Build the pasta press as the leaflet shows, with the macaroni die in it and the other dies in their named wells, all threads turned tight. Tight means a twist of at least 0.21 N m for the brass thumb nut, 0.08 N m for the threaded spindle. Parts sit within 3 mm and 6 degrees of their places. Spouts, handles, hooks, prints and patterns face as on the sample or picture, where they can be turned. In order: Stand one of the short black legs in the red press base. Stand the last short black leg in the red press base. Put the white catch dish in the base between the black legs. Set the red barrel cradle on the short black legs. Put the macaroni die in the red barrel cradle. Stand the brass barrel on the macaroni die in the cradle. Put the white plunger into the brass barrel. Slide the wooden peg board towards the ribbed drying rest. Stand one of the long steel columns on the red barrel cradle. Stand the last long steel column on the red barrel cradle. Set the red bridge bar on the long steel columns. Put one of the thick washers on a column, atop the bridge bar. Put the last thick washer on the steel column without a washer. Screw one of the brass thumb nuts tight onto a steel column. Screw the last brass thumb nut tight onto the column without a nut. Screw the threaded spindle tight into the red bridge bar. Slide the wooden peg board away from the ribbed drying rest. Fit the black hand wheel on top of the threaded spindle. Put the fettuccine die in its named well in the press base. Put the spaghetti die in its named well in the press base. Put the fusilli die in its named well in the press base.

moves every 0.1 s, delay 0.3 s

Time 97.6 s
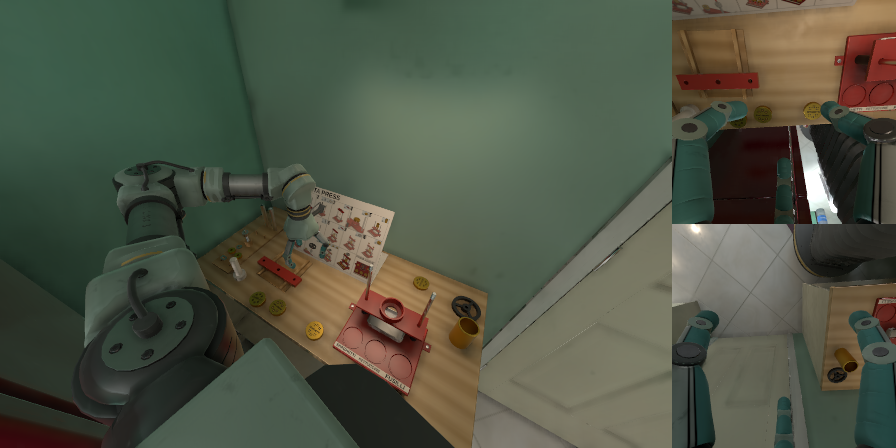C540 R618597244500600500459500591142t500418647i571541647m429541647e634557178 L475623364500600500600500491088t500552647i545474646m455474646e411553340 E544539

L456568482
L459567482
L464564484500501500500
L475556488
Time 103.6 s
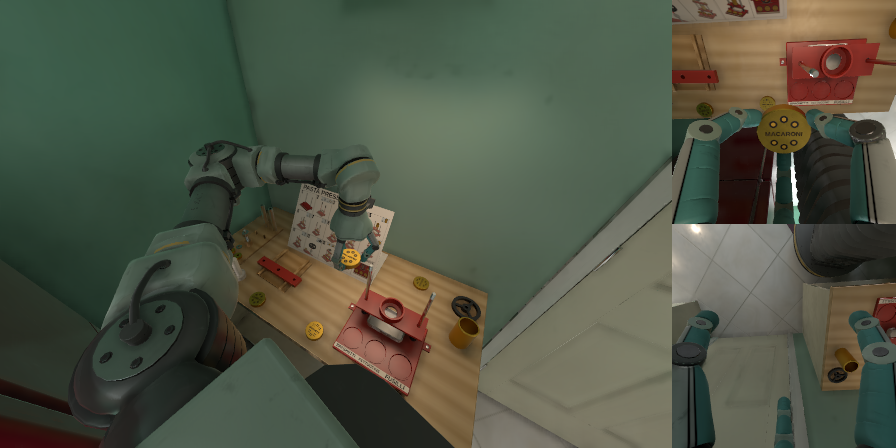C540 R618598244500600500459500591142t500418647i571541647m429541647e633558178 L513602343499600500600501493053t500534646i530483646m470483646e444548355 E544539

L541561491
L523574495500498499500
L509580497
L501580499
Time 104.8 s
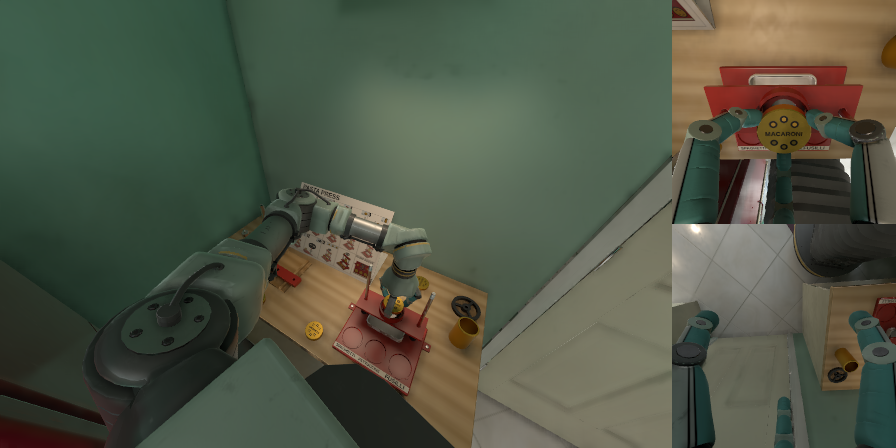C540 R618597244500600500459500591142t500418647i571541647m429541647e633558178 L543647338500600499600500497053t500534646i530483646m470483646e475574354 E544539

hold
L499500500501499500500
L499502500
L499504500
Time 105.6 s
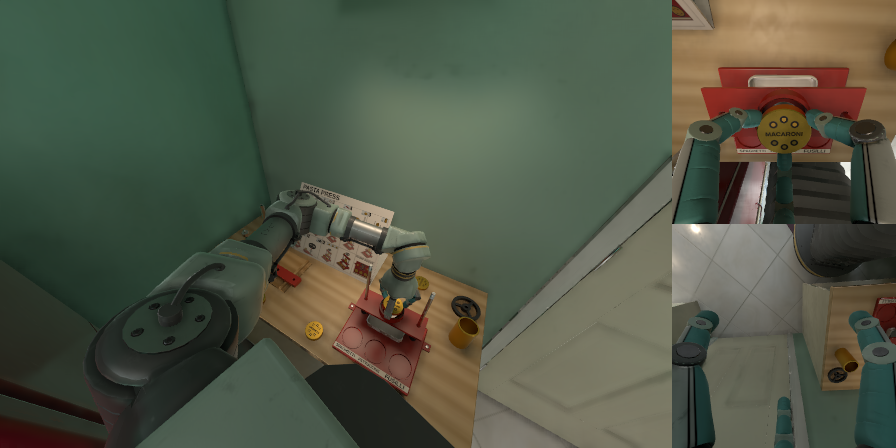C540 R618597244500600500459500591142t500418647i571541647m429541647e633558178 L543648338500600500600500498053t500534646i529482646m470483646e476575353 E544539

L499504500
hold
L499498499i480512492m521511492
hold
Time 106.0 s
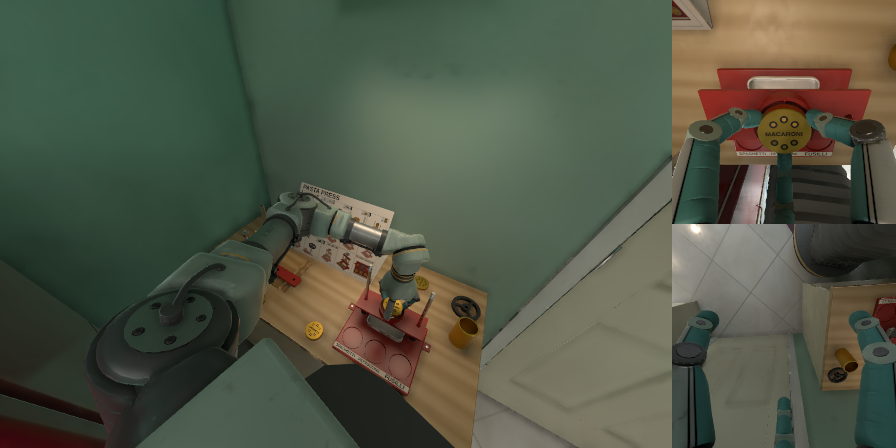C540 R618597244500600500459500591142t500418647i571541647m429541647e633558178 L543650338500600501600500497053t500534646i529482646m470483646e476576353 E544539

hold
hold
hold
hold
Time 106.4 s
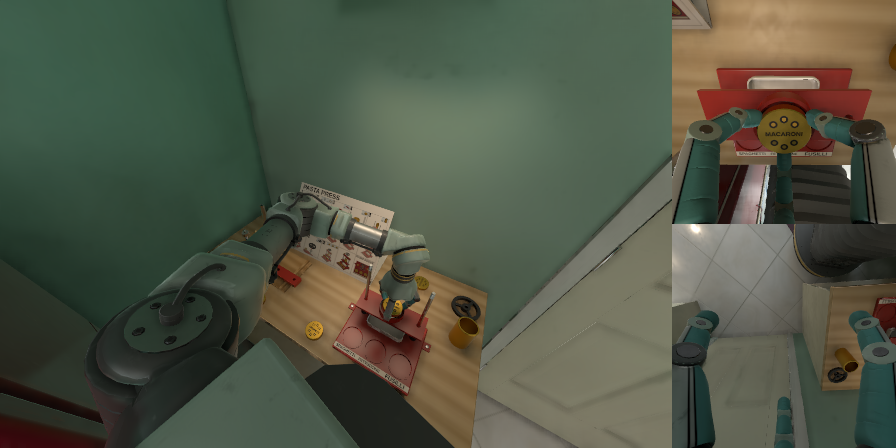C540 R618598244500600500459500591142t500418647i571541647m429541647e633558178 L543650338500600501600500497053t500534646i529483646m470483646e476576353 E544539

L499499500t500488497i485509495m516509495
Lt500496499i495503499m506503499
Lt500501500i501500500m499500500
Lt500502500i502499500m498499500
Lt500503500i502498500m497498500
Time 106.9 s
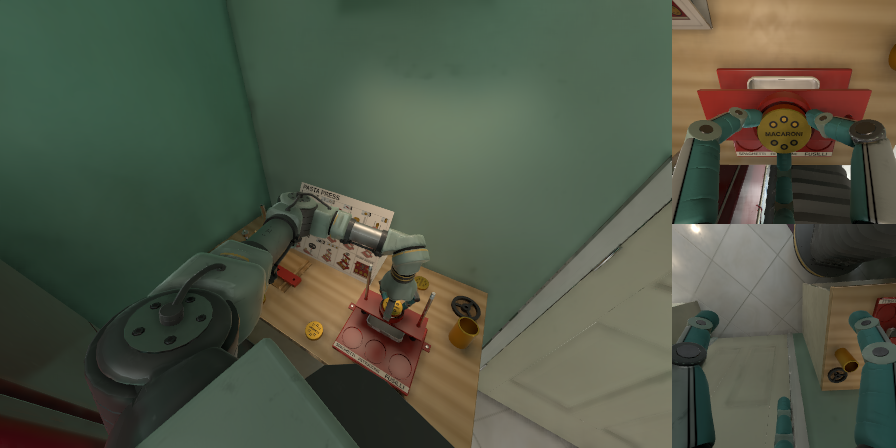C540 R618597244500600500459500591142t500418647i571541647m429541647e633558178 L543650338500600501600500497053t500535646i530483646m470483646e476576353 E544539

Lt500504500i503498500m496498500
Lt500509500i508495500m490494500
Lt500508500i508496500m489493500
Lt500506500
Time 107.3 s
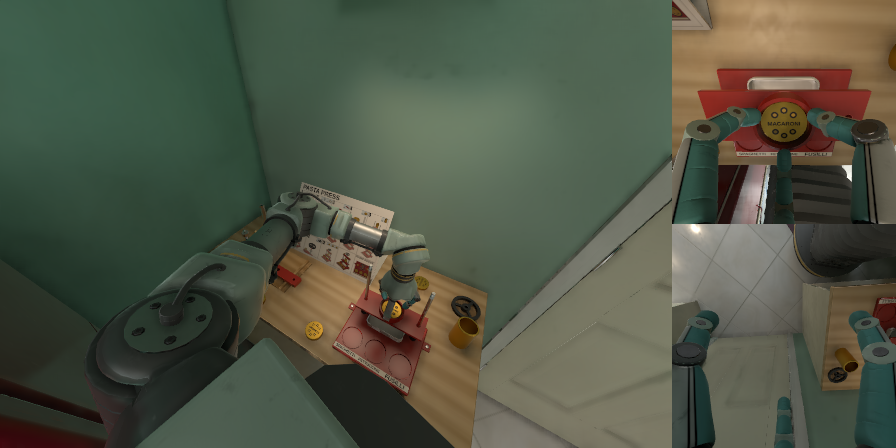C540 R618597244500600500459500591142t500418647i571541647m429541647e633558178 L543650338500600501600500497058t500538646i532481646m468482646e476576353 E544539

Lm497498500
L499496499
L499483500m501501500
L502466502
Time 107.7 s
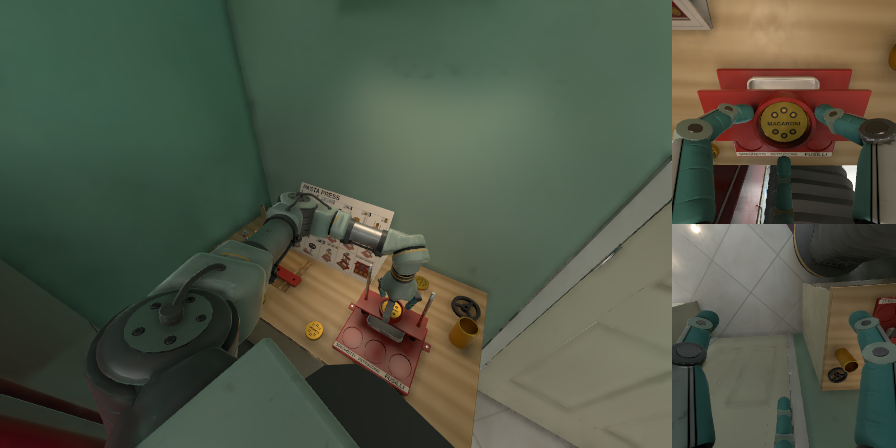C540 R618597244500600500459500591142t500418647i571541647m429541647e633558178 L543650338500600501600500497077t500546646i539477646m458476646e476576353 E544539

L516451511500498500500
L531443521500496500500
L547443529500494500500
L558447531500493500500
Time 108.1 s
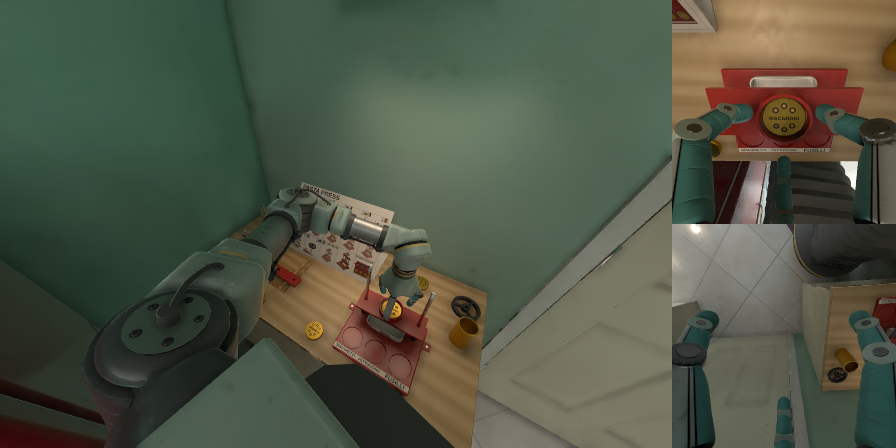C540 R618597244500600500459500591142t500418647i571541647m429541647e633558178 L544645339500600501600500497078t500546646i540477646m458476646e476574354 E544539

L569458522500493500500
L577472509500493499500
L578492491500493499500
L574511476500493499500
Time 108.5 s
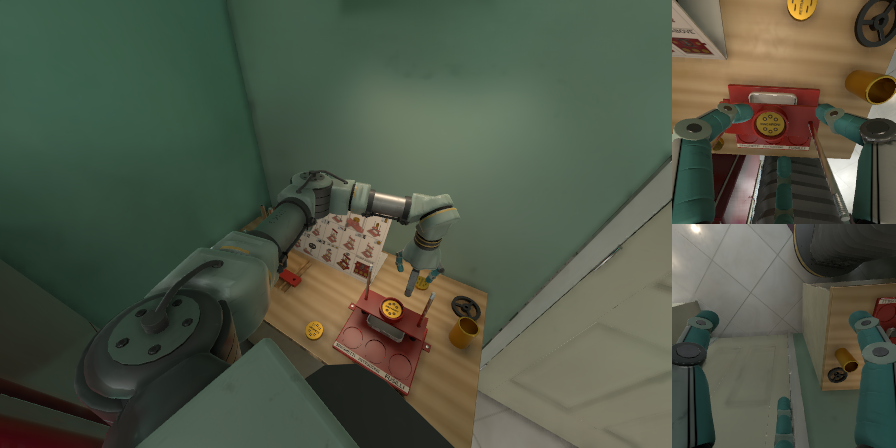C540 R618597244500600500459500591142t500418647i571541647m429541647e633558178 L558628347500600501600500504077t500546646i540477646m459476646e486563354 E544539

L562532462500493499500
L549548453500493500500
L538558451500493499500
L530560453500493499500
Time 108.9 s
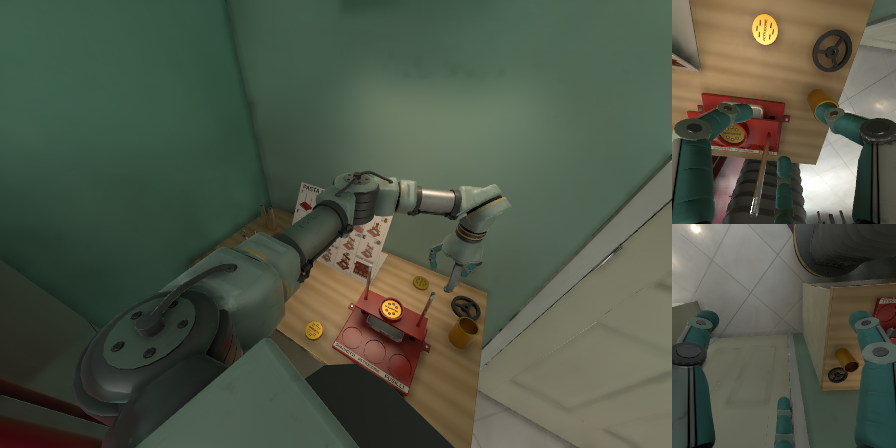C540 R617598244500600500459500591142t500418647i571541647m429541647e633558178 L583626345500600500599500511077t500547646i540477646m459476646e509560345 E544539

L520556466
L511548479
L503532491
hold
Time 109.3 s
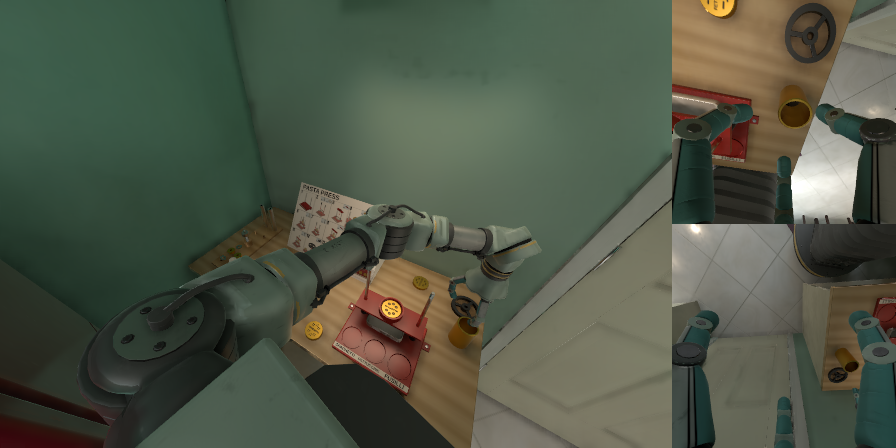C540 R617598244500600500459500591142t500418647i571541647m429541647e633558178 L596643331500600500598500519077t500547646i540477646m459476646e524571332 E544539

hold
L498500499
hold
hold
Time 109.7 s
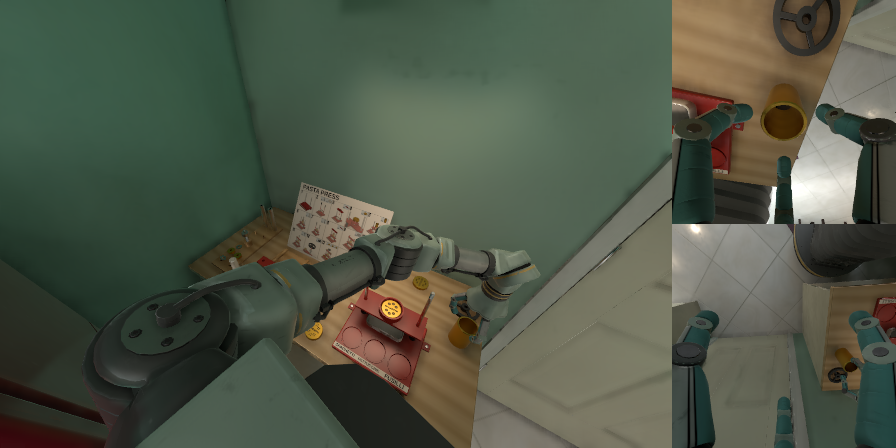C540 R617598244500600500459500591142t500418647i571541647m429541647e633558179 L598654327500600500598500520077t500547646i540477646m459476646e528578325 E544539

hold
hold
L496498500
hold
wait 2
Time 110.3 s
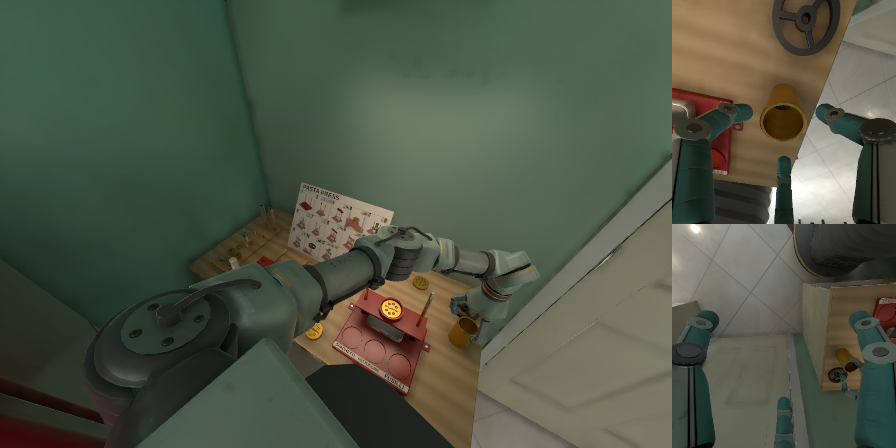C540 R617598244500600500459500591142t500418647i571541647m429541647e633558179 L598654327500600500598500520077t500547646i540477646m459476646e528579325 E544539

hold
L498508499t500497500i497501500m503501500
L499518499501500501500i496502500m504502500
L499524499t500489498i487507498m513507498
L499522499t500498500i497502500m503502500
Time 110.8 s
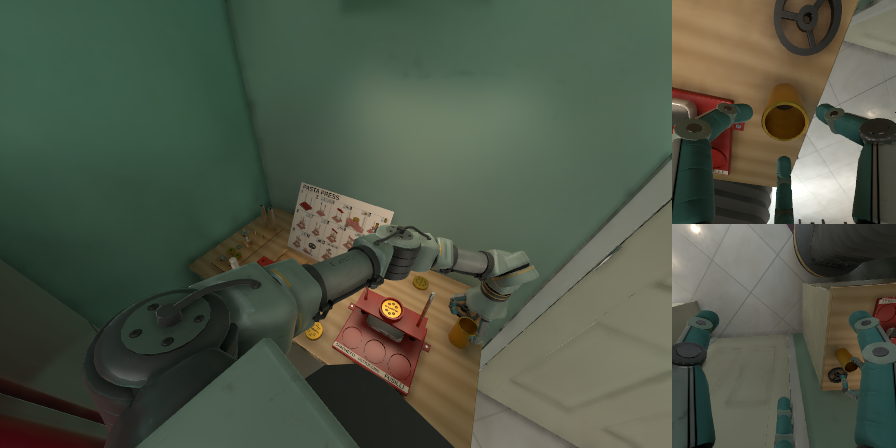C540 R617598244500600500459500591142t500418647i571541647m429541647e633558178 L598654327500600500598500520077t500547646i540477646m459476646e528579325 E544539

L498515500i502499501m500500501
Lt500504501
hold
L498499499
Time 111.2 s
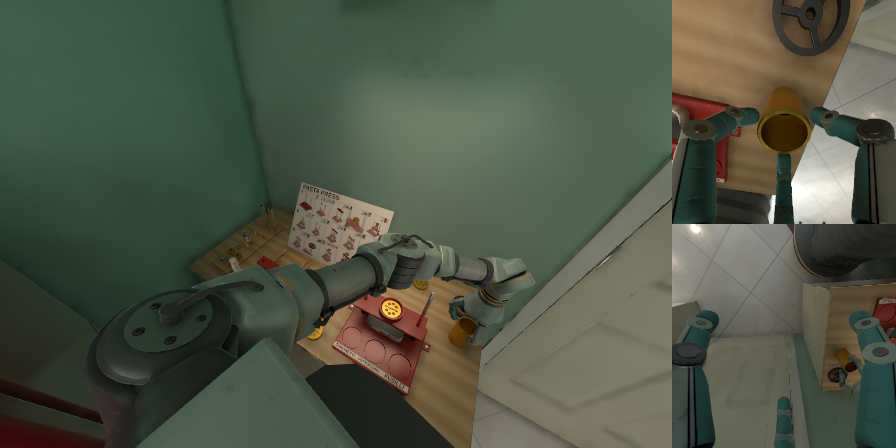C540 R617598244500600500459500591142t500418647i571541647m429541647e633558178 L598660327499600500598501520060t500539645i532482645m467481645e530582322 E544539

hold
hold
hold
Lt500496500i496502500m504502500
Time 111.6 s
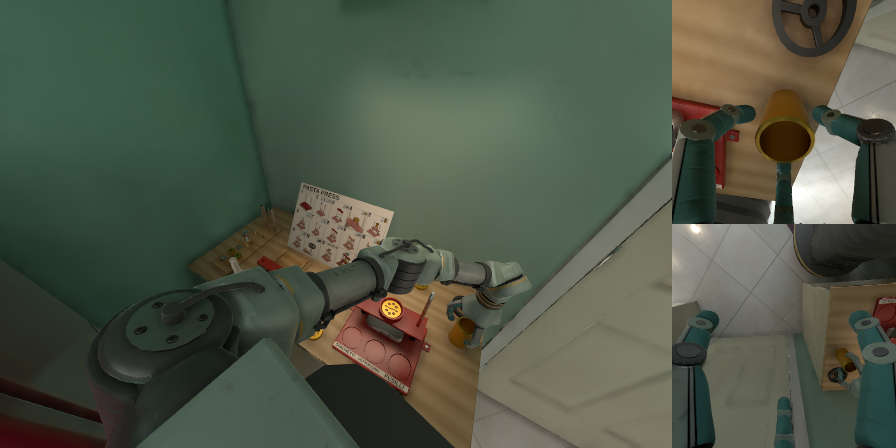C540 R617598244500600500459500591142t500418647i571541647m429541647e633558179 L598663327499600501598500520069t500543646i537478647m463479647e530583321 E544539

Lt500489500i490506500m509506500
Lt500494499i492504498m507504498
Lt500498500i498501500m502501500
Lt500497499i497502499m503502499
Lt500488497i486508496m514508496
Lt500480494i476514490m524514490
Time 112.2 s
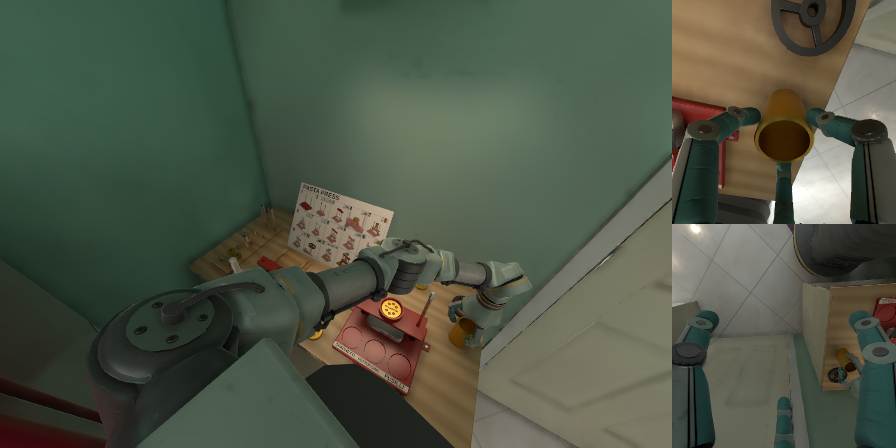C540 R617598244500600500459500591142t500418647i571541647m429541647e633558179 L598663327499600501598500520056t500536647i531482647m469482647e530583320 E544539

Lt500477492i472516487m527516487
L498495500
L497482501i474516488m526515488
L496466503e495486513
L490447513500501499500
L483433524500503499500
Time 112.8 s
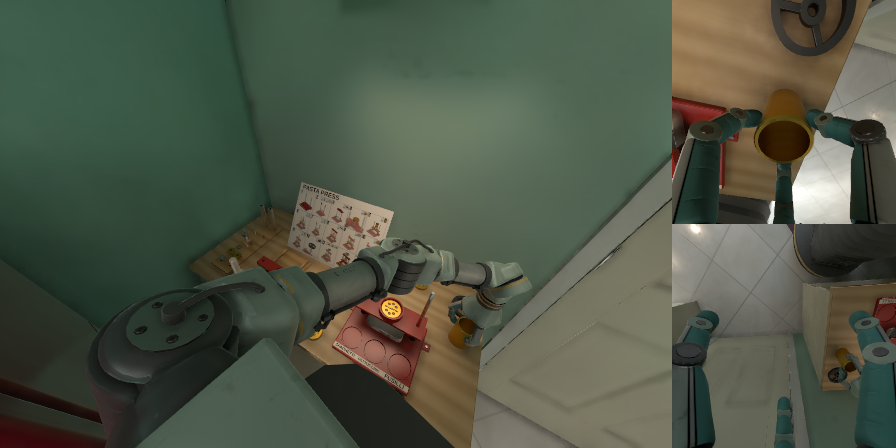C540 R617598244500600500459500591142t500418647i571541647m429541647e633558179 L598663327499600501598500520052t500535646i529482646m471483646e530583321 E544539

L475427535500505500500
L470426540499506500500
L463431542499507500500
L455438541499508500500
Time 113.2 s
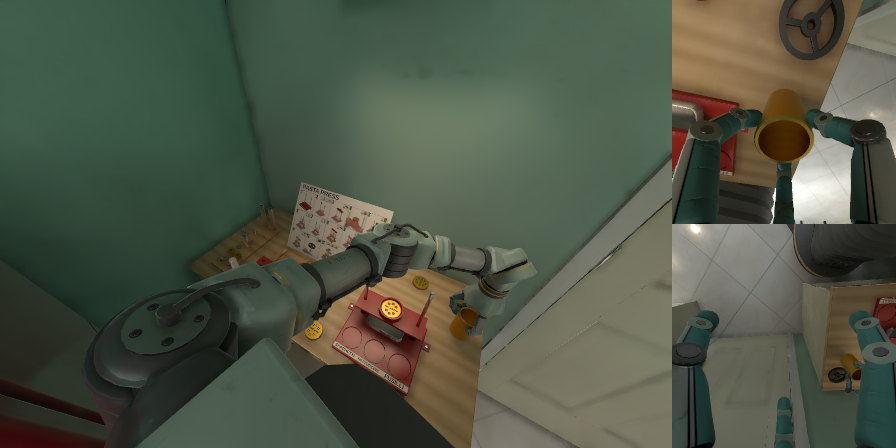C540 R617597244500600500459500591142t500418647i571541647m429541647e632557178 L595650330500600501598500519052t500535646i529482646m471483646e525577328 E544539

L441454534500508500500
L429470525500507500500
L420487508499507500500e428499533
L417497492499507500500i474517488e425504527
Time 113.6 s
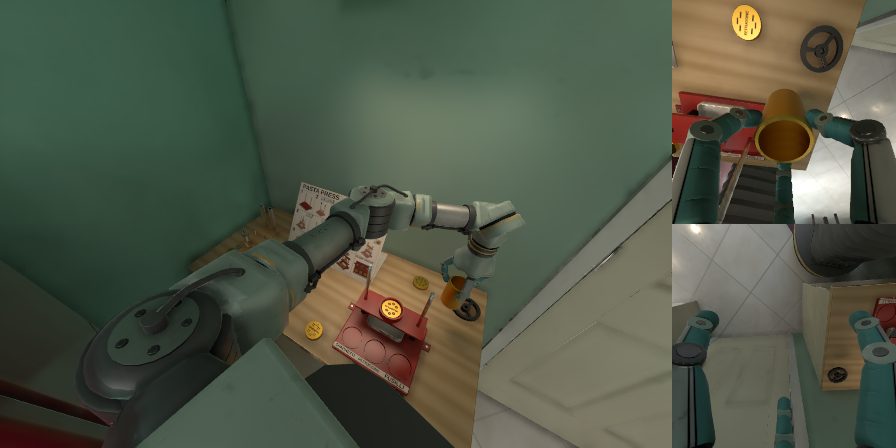C540 R617597244500600500459500591142t500418647i571541647m429541647e632557178 L586629343500600500599500512052t500535646i529483646m471483646e514563341 E544539

L420505475499507500500e432511519
L428509465500507500500e439510513
L446517467
L466522476
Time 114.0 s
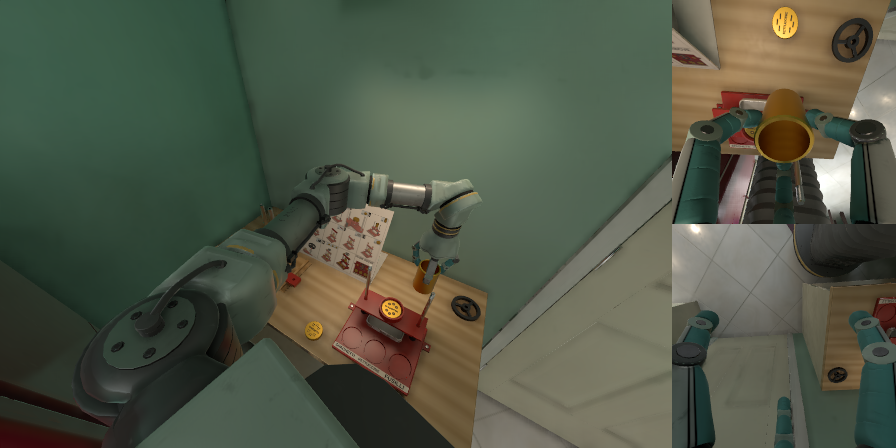C540 R617597244500600500459500591142t500418647i571541647m429541647e633557178 L563623348501600500600499504052t500535646i529483646m471483646e492560352 E544539

L484518487
L493510494
hold
hold
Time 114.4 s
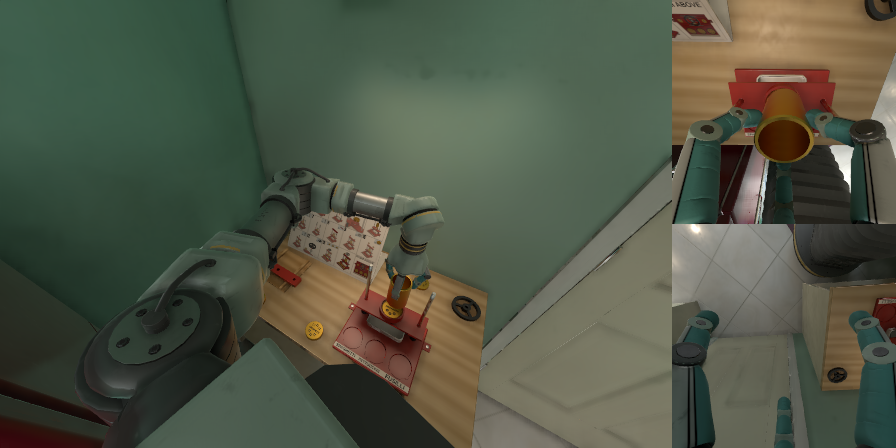C540 R618597244500600500459500591142t500418647i571541647m429541647e633558178 L544628339501600500600499498052t500535646i529483646m471483646e476564356 E544539

L499498499
hold
hold
L500499500499500501500
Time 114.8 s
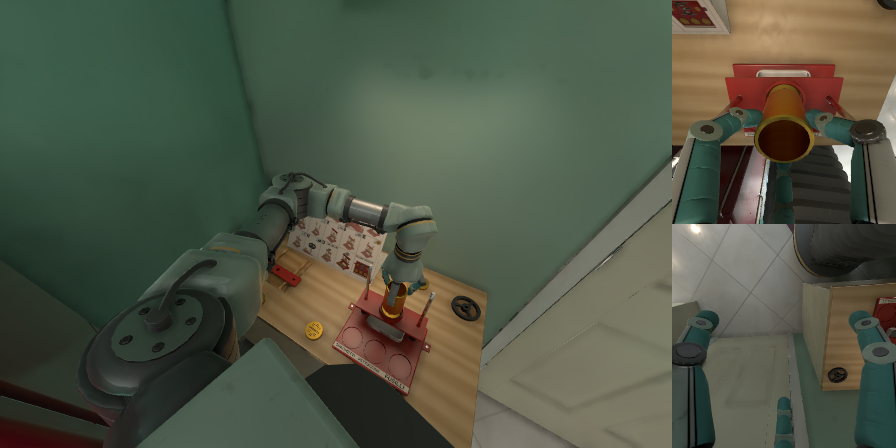C540 R618597244500600500459500591142t500418647i571541647m429541647e633557178 L542631338501600500600499498052t500535646i529483646m471483646e474566356 E544539

L501501500i475518488
L501503500
L500504499500500501500
L499504499
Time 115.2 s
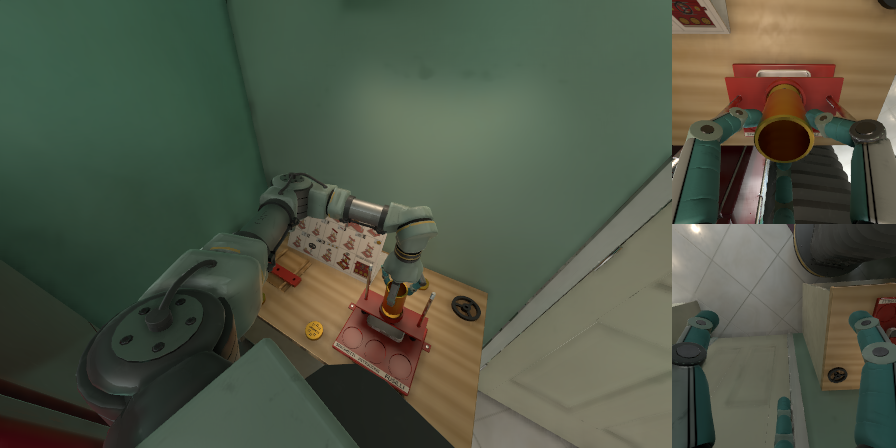C540 R618597244500600500459500591142t500418647i571541647m429541647e633557178 L543632338500600500600500498052t500535646i529483646m471483646e474566356 E544539

L499503499
L499503499
L499503499
L499503499
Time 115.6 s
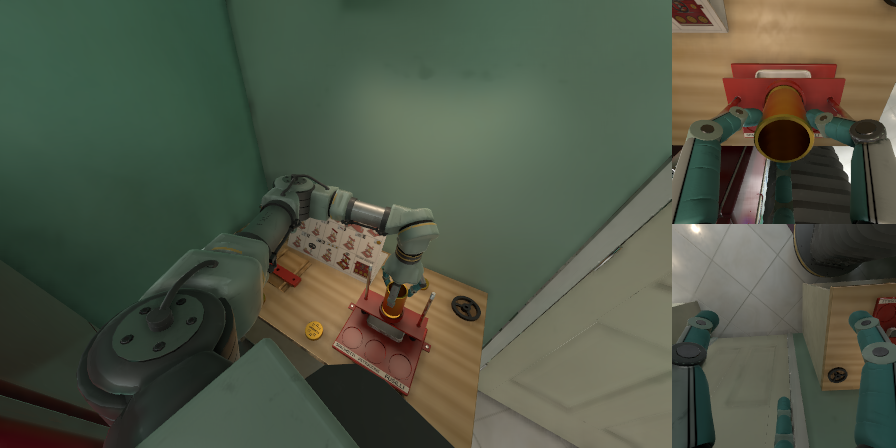C540 R618597244500600500459500591142t500418647i571541647m429541647e633557178 L543633338499600499600501498052t500535646i530483646m472483646e475567355 E544539

L499503499
hold
hold
Li474517487m525516488
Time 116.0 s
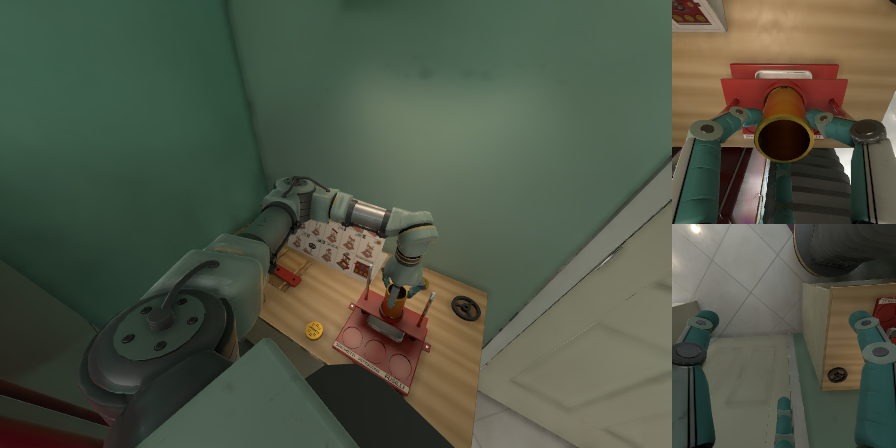C540 R618597244500600500459500591142t500418647i571541647m429541647e633557178 L543635338499600499600501498052t500535646i530483646m472483646e476568355 E544539

hold
hold
L499500500t500485495i482511493m517511493
Lt500496499i496503499m504503499
Lt500501500i501500500m499499500
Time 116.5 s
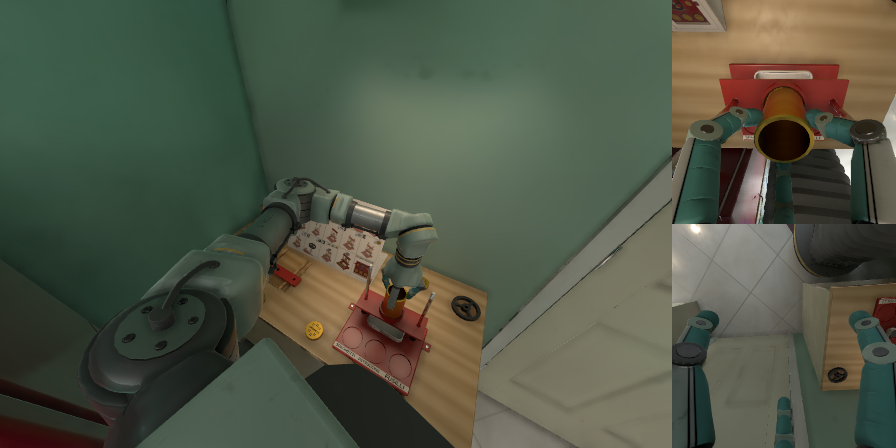C540 R618597244500600500459500591142t500418647i571541647m429541647e633557178 L543636338499600499600501498052t500535646i530483646m472483646e476568355 E544539

Lt500502500i502499500m498499500
Lt500503500i503499500m498498500
Lt500505500i505497500m495497500
Lt500507500i506496500m493496500
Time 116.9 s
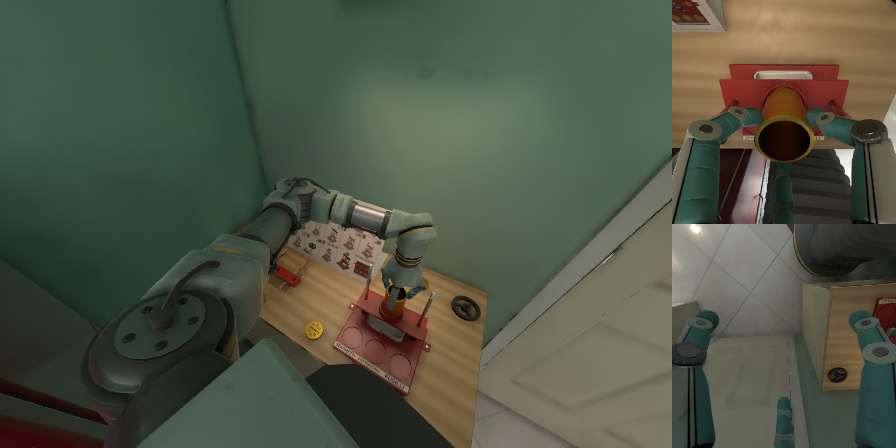C540 R618597244500600500459500591142t500418647i571541647m429541647e633558178 L543636338499600499600501498056t500537646i531482646m470482646e476568355 E544539

Lt500505500
hold
hold
L499494499
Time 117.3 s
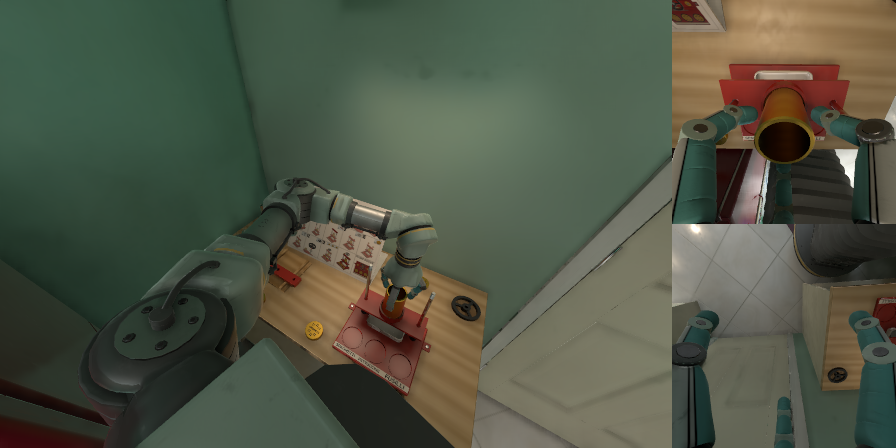C540 R618597244500600500459500591142t500418647i571541647m429541647e633558178 L543637338499600499600501498067t500542646i536479646m465479646e476568355 E544539

L499480500
L499461500
L499440500500499500500
L496426501500498500500
L485422504500497500500
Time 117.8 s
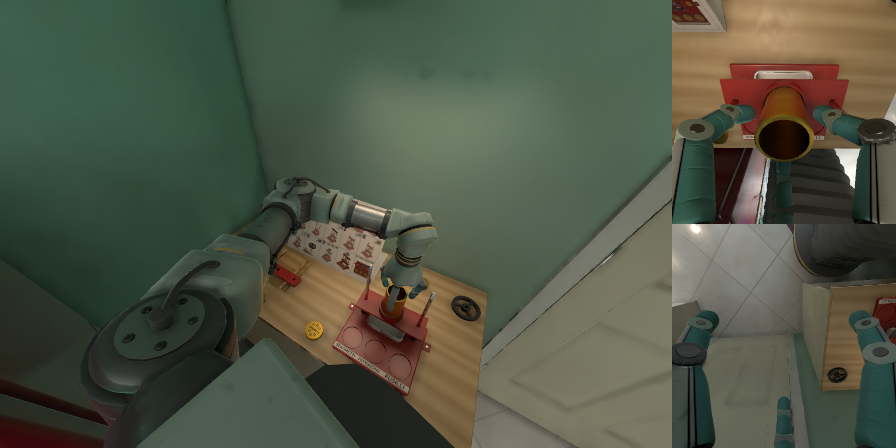C540 R618597244500600500459500591142t500418647i571541647m429541647e633558178 L543635338499600499600501498071t500544646i538478646m462478646e476567355 E544539

L470429510500496500500
L449451517500494500500
L432473524500493500500
L421489528500493500500
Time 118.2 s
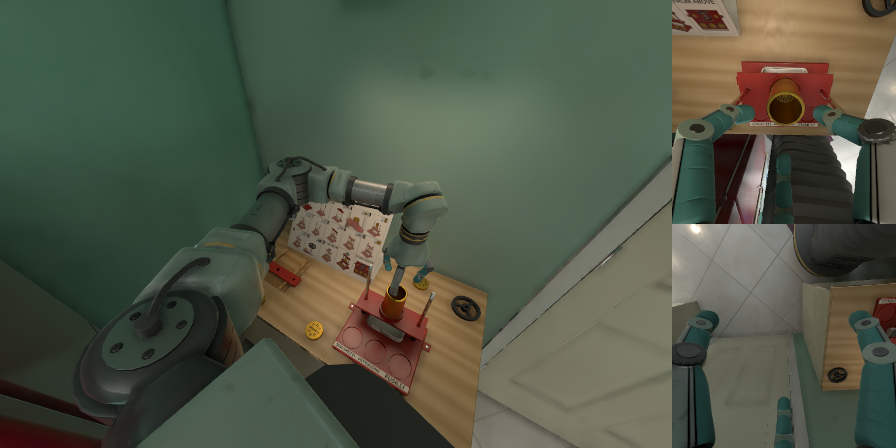C540 R618597244500600500459500591142t500418647i571541647m429541647e633557178 L542615339499600499600501500071t500544646i538478646m462478646e474555357 E544539

L416496529500494500500
L415498529500494500500
L415499529500494500500
L416499528500494501500
